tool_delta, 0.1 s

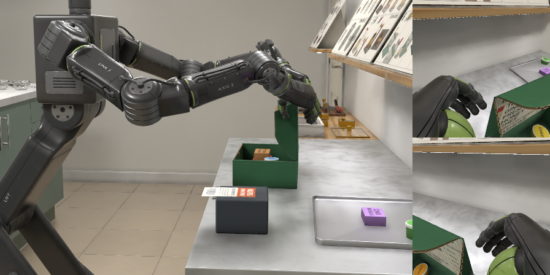R 237 206 1605, 1 75 67, 99 -8 8, 40, tips 14 19 124, 21 74 125, 4 74 125, -12 75 122, -27 77 110. L 272 205 1892, -19 74 -64, -93 8 37, 40, tips 15 -19 124, 21 -75 125, 4 -74 125, -12 -75 121, -28 -77 109. Base. Camera 415, 0 17 99, 100 0 0

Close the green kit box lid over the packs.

R516493515497500502498t501501500i500499500m500499500r500500500l500499500 L512504514501498502496t500495500i500502500m500501500r500500500l500500500 B500500500
